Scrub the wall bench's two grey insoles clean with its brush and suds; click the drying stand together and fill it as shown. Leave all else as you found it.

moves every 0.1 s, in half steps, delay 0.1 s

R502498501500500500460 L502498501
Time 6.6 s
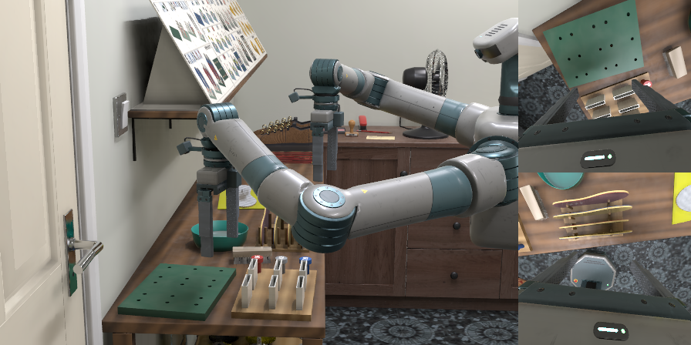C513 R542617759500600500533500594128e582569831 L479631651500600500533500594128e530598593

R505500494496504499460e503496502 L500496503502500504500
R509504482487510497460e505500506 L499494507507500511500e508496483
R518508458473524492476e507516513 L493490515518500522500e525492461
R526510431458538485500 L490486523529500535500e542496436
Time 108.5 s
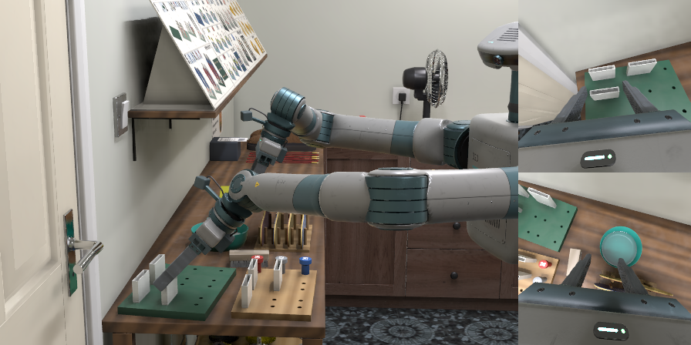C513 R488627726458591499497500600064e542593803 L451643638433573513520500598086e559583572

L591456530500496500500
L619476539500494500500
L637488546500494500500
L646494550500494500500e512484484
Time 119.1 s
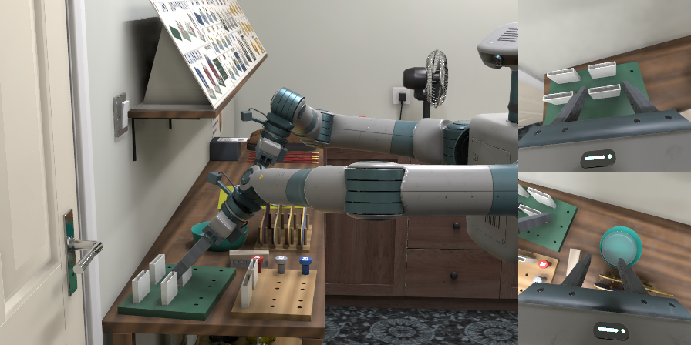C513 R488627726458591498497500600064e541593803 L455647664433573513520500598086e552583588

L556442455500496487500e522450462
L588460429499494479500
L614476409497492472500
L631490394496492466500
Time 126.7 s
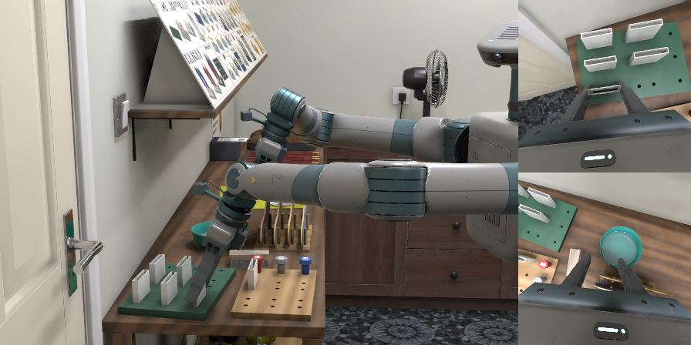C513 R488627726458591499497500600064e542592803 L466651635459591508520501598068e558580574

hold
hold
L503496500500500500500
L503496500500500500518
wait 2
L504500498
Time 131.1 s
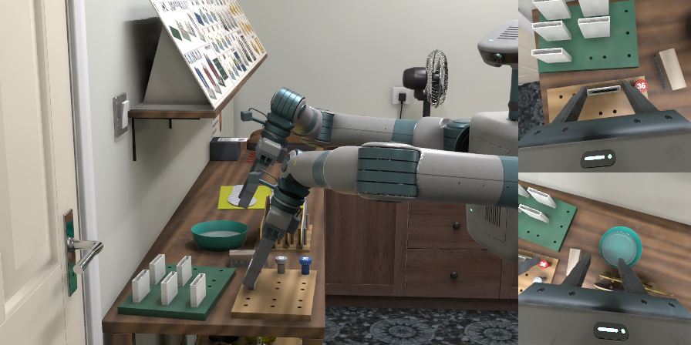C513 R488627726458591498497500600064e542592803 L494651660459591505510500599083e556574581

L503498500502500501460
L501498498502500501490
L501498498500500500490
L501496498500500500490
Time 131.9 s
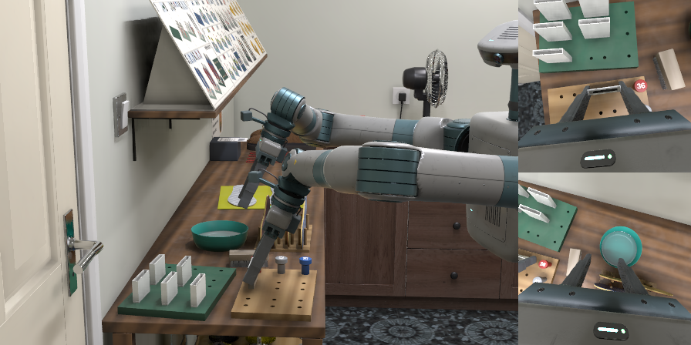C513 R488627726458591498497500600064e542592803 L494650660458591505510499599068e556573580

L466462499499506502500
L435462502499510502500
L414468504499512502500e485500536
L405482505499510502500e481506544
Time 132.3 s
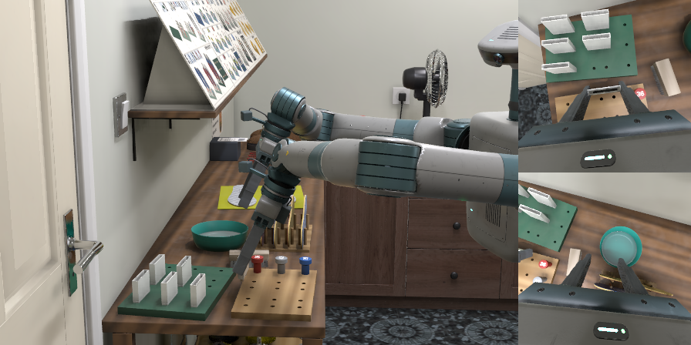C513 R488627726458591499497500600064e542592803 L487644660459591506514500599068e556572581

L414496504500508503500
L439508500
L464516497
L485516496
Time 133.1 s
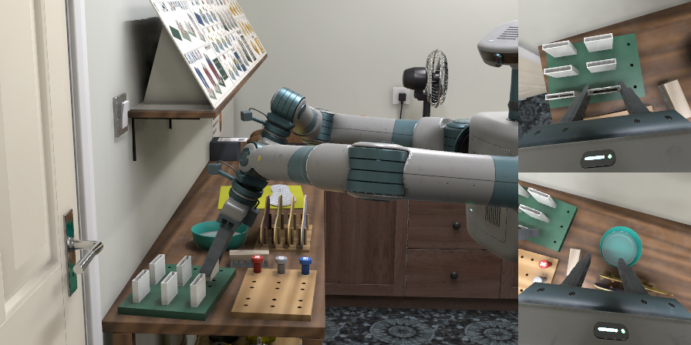C513 R488627726458591498497500600064e542592803 L472646660458591508519500598068e553575589

L501498498
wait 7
L503500500
L503502500498500499500
L503506500
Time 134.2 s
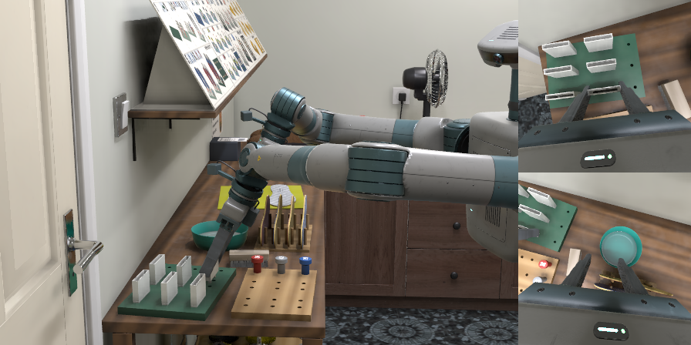C513 R488627726458591498497500600064e542592803 L472646660458591508519500598068e552575589

L501508498500500497500
L501512498
L501512498
L503516500
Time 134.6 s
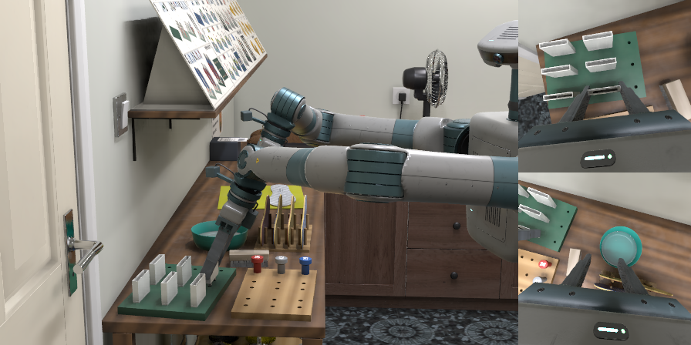C513 R488627726458591498497500600064e542592803 L471648661460591507519500598068e552576589

L503520500
L501526498
L501532498
L501532498
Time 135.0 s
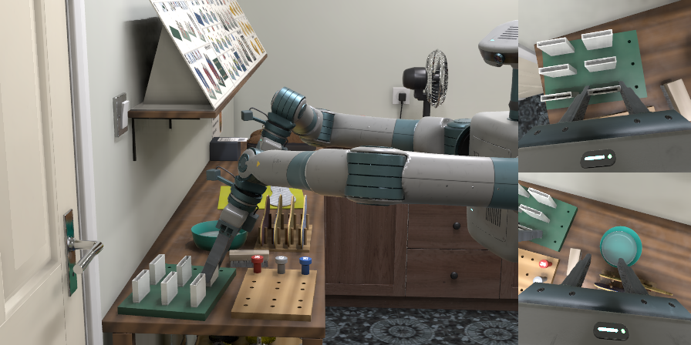C513 R488627726458591498497500600064e542592803 L471650661459591508519500598068e552578589

L501532498
L501518498
L502510497
L502502497
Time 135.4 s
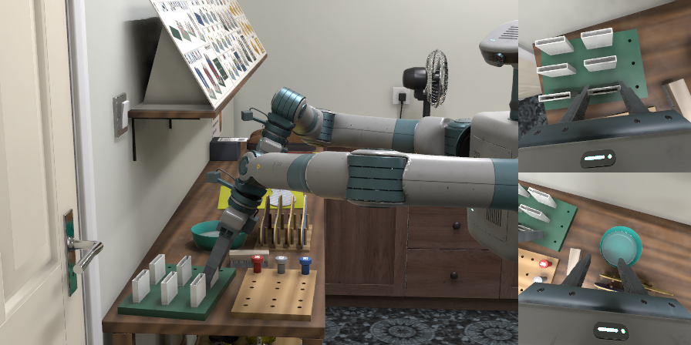C513 R488627726458591498497500600064e542592803 L471651661459591508519500598068e552579589

L504494498
L504492498
hold
hold
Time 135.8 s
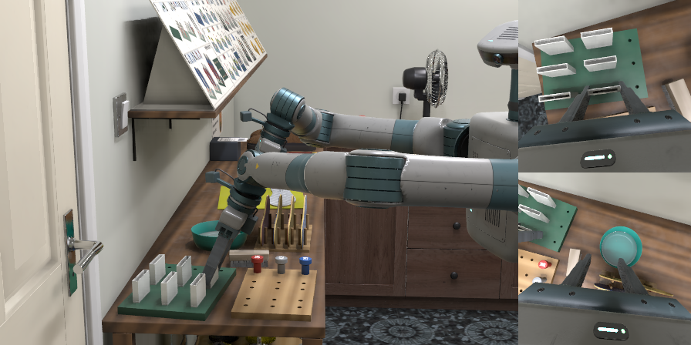C513 R488627726458591499497500600064e542593803 L471651661460591508519500598068e552578589

L504492498499500502518
hold
hold
hold
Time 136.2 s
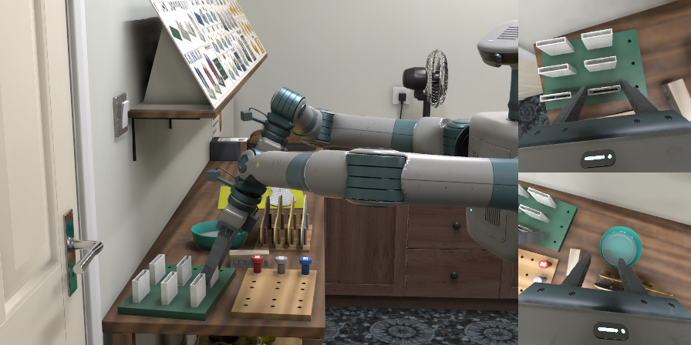C513 R488627726458591498497500600064e542592803 L472650661459591507519501598086e552578589

L501500498
L501494498
L503486500
L503466500e502480504
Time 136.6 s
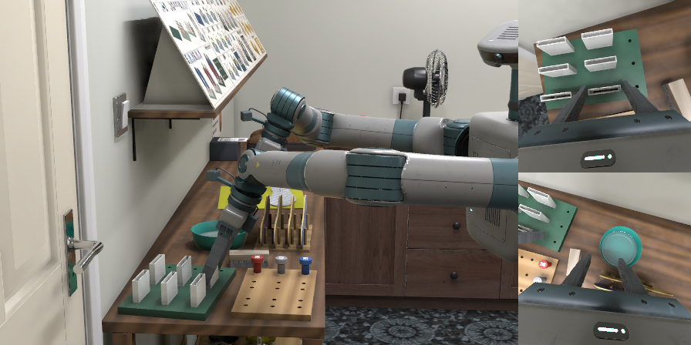C513 R488627726458591498497500600064e542592803 L471650660459591507519501598086e552578589

L509448502
L525438507501498506500
L549440518503496510500
L584458532504494518500
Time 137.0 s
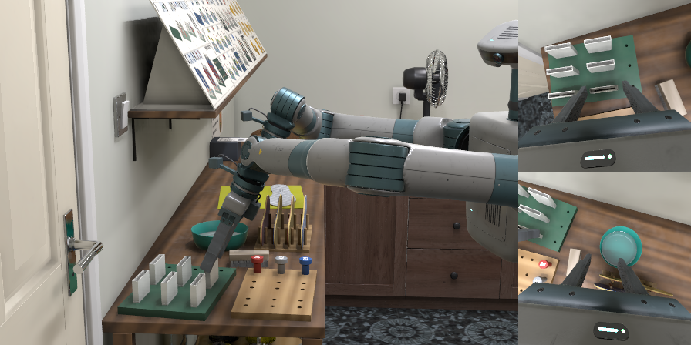C513 R488627726458591498497500600064e542592803 L473642661458590507518501598086e553573589

L611474546503494525500e516466479
L634492559505492532500e510474490
L639498565507492533500
L629504560507494531500
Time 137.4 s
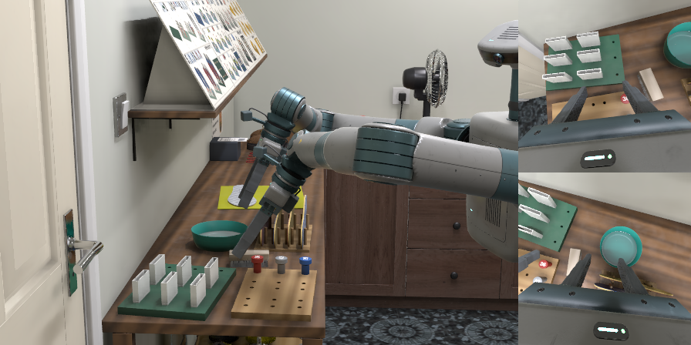C513 R488627726458591498497500600064e542592803 L492638669444582507514501599086e556567585

L603508550504496524500
L569510531503496515500
L538510517
L518506506
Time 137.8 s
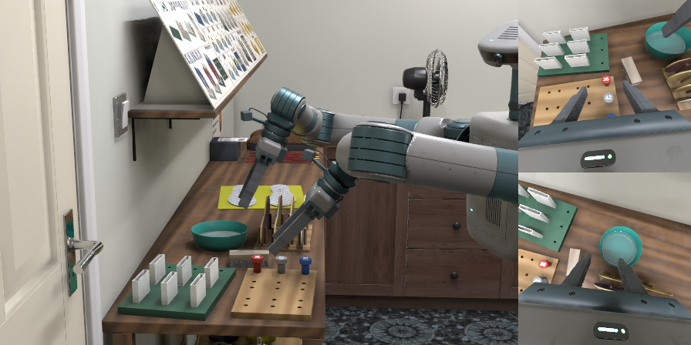C513 R488627726458591498497500600064e542592803 L508639678433574507511500599086e554567590

hold
hold
hold
hold
L501504498499500502460
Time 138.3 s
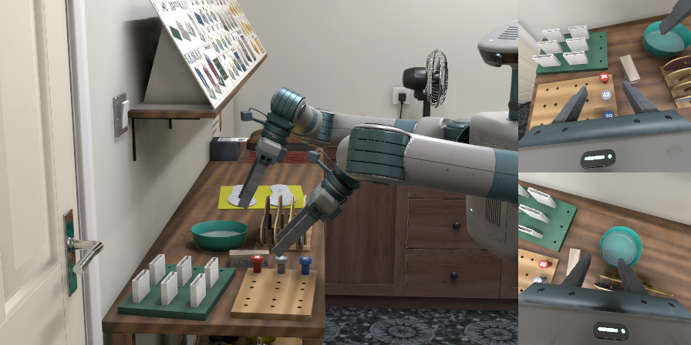C513 R488627726458591498497500600064e541592803 L509640678433574507511500599086e553568591

L503512500e496508505
L504526501e494516505
L504536501e492526507
L504542501e492532501
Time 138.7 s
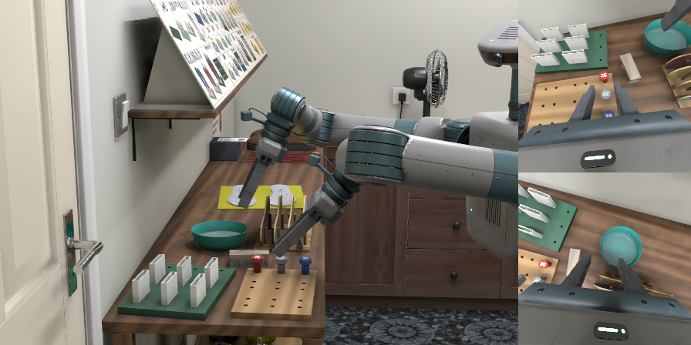C513 R488627726458591498497500600064e542592803 L509643678432573507511501599046e553569592

L504544498e492536504
L502532497e494528501
L503520500e496518502
L503508500e498510499
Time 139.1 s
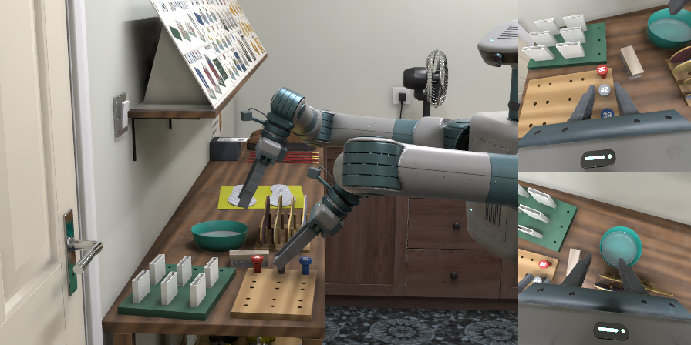C513 R488627726458591498497500600064e542592803 L509649678432573507511501599046e551574593

Le499506502
L501500498
hold
hold
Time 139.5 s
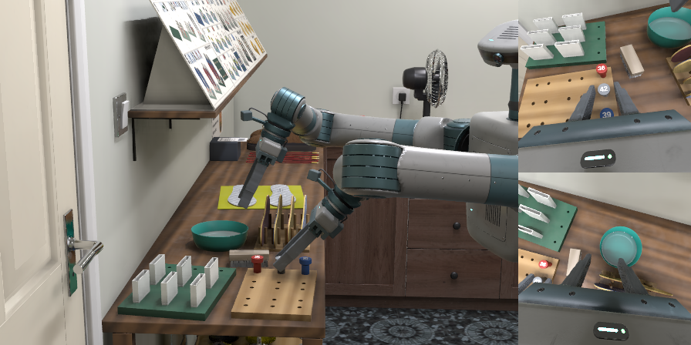C513 R488627726458591498497500600064e542592803 L509650678432573507511501599046e551575593

hold
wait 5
L502498497502500501460
L502498497502500501460
L504498498502502501472
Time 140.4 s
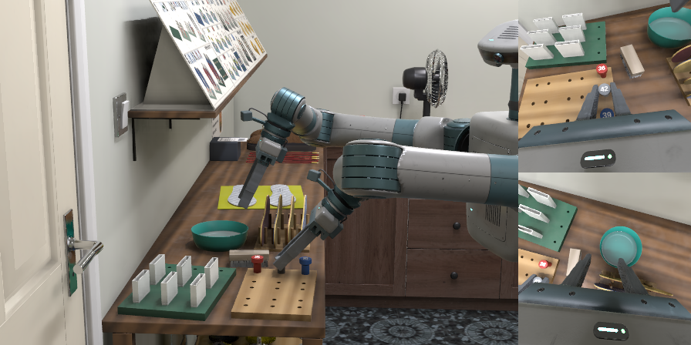C513 R488627726458591498497500600064e542592803 L509650678432573507511500599027e551575593

L503498500
hold
L501494498
L501488498
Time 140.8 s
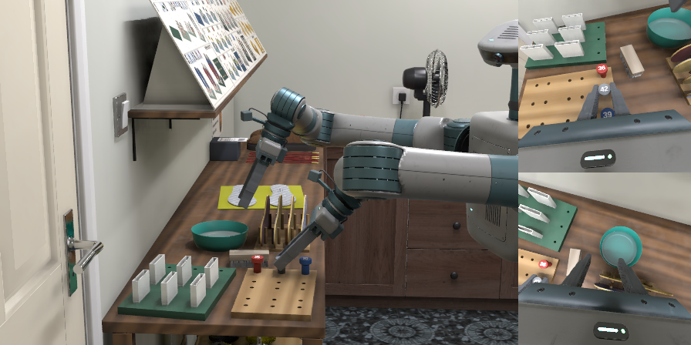C513 R488627726458591498497500600064e542592803 L509650678432573508511500599026e551576592

L501474498
L494458501
L482436504e510456500
L458426508499502502500e510452503
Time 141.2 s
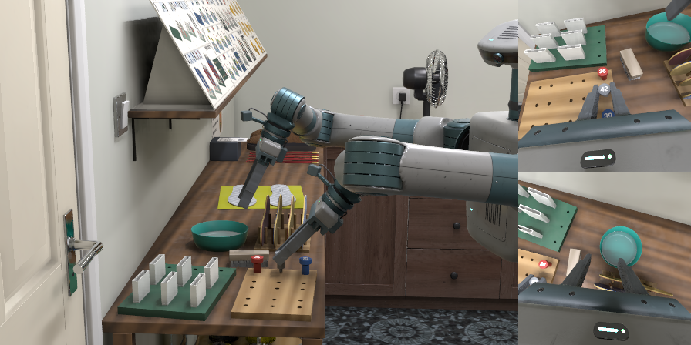C513 R488627726458591498497500600064e542592803 L509646678432573508511500599026e552574592

L426426513e508456506
L395442517502504501500e503478510
L368466519502506501500e494502518
L352490521502508501500e485522532
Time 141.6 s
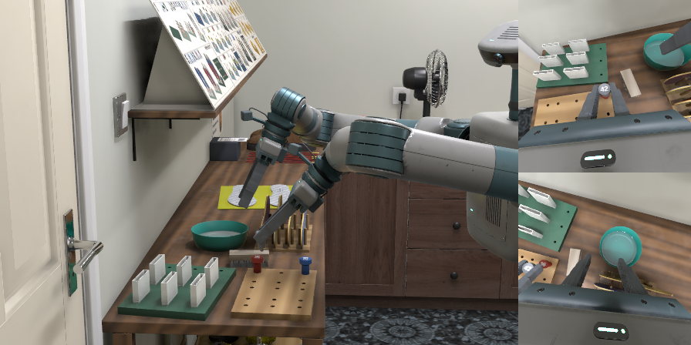C513 R488627726458591498497500600064e542592803 L496635681432573508513500599026e553566593

L340506520500508503500e478538544
L337514520500506503500e476546557
L338520519500506503500e474554569
L351524516500506503500e475558574
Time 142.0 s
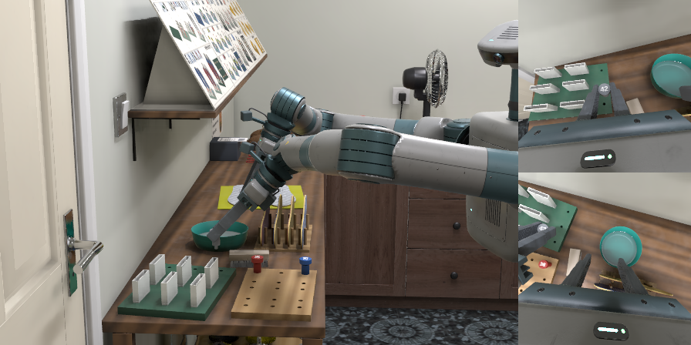C513 R488627726458591499497500600064e542592803 L468636685433573511517500599026e550570600

L372530512500506503500e479558572
L404534506
L440534502
L470530499
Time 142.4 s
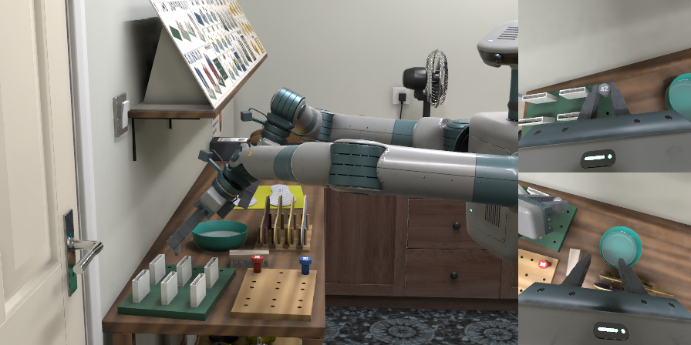C513 R488627726458591499497500600064e541592803 L447641687433573513520500598026e547578612

L490522500
L498514499500500500500
hold
hold
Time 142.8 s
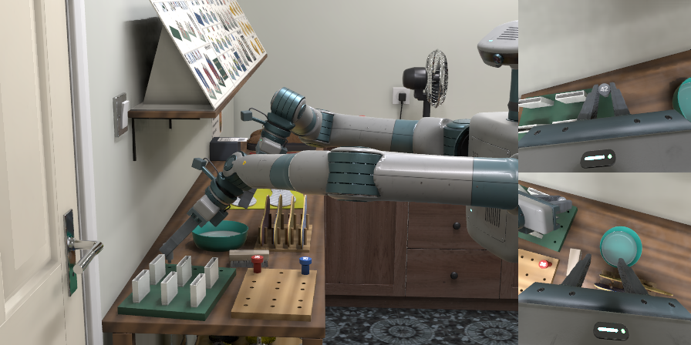C513 R488627726458591499497500600064e541592803 L444645687433573513520500598026e546582614

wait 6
L504500498
L504502498
L502506497498500499500
L501508496
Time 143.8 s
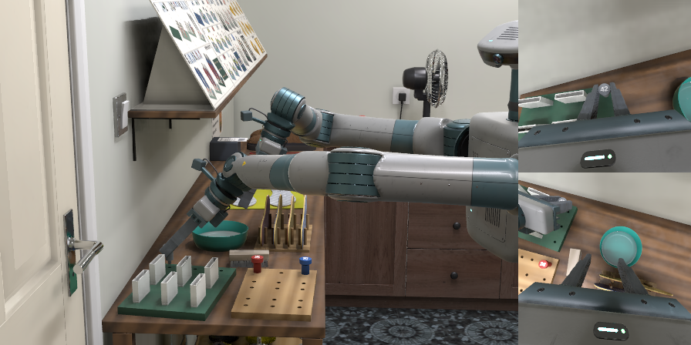C513 R488627726458591498497500600064e541592803 L445645687433573513520500598026e546583615

L502510497
L504512498
L504516498
L503518500
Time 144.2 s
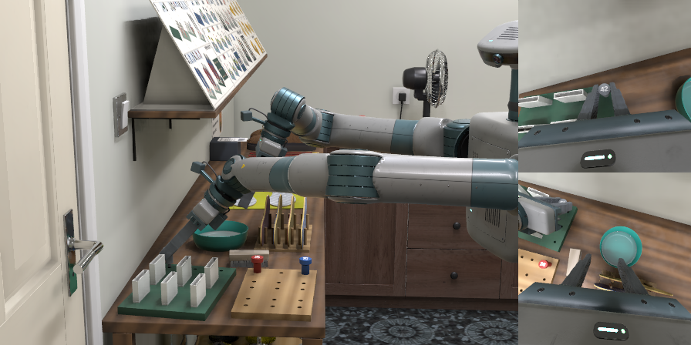C513 R488627726458591498497500600064e541592803 L444647687433574513520501598026e546584615

L501522498
L501522498
L501522498
L501526498
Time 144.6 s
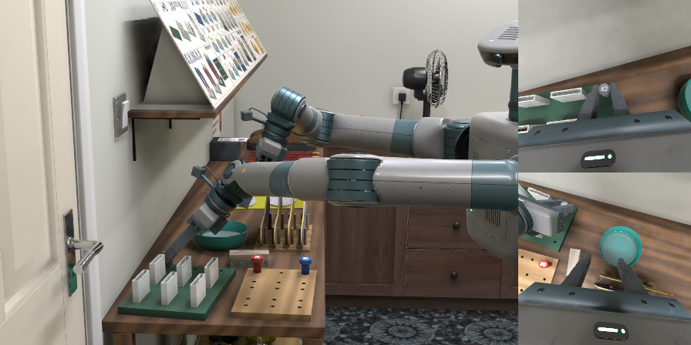C513 R488627726458591498497500600064e541592803 L444650687433573513520501598026e546586615

L501520498
L501510498e499498512
L504500498e499494507
L504494498
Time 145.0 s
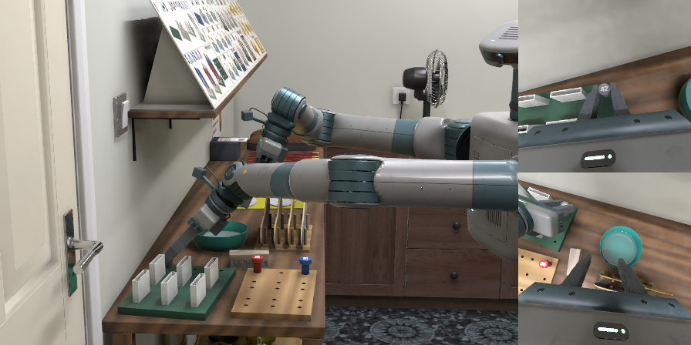C513 R488627726458591498497500600064e541593803 L444650687432573513520501598026e546586615

L504492498
hold
hold
hold
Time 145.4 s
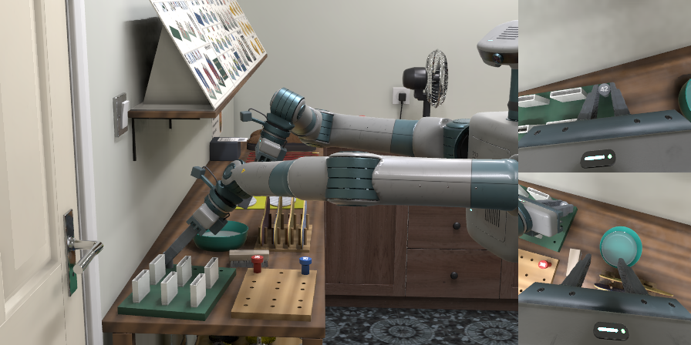C513 R488627726458591498497500600064e541592803 L444650687433574513520501598026e546585615

L504496498
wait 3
L504496498500500500520
hold
hold
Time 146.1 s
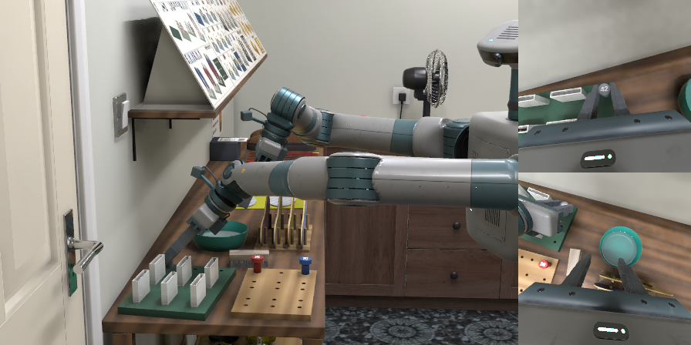C513 R488627726458591498497500600064e542592803 L444650687433573513520501598035e546585615

hold
hold
L503492500
L503484500
L508468499
